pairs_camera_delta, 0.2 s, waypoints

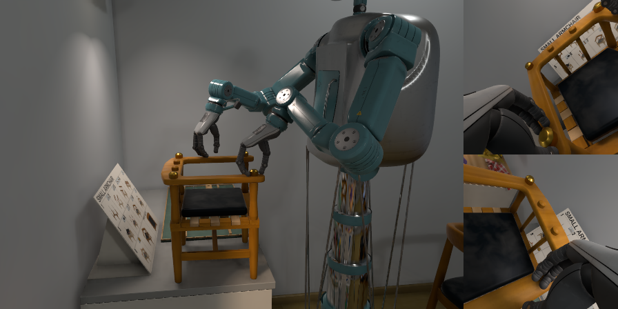R -76 -10 1335, 19 93 32, -80 34 -49, 29, tips 15 25 124, 24 69 125, 6 69 125. L 65 46 1093, 1 97 22, 97 -7 23, 28, tips 15 -25 124, 24 -69 125, 6 -68 125. Base. Camera 1387, -1 -98 -22

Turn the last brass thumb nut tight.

R: position x=+3 y=+14 z=+6 rotation rx=+1.2 ry=+0.3 rz=-1.5 grip=+9 thumb thumb_x=+0 thumb_y=+0 thumb_z=+0 index index_x=+3 index_y=+18 index_z=+3 middle middle_x=+1 middle_y=+2 middle_z=+1 | L: position x=-3 y=+1 z=+0 rotation rx=-0.8 ry=-0.2 rz=+1.2 grip=-2 thumb thumb_x=+0 thumb_y=-2 thumb_z=+0 index index_x=+0 index_y=+1 index_z=+0 middle middle_x=+0 middle_y=+2 middle_z=+0 | base forward=+0 left=+0 turn_left=+0.0
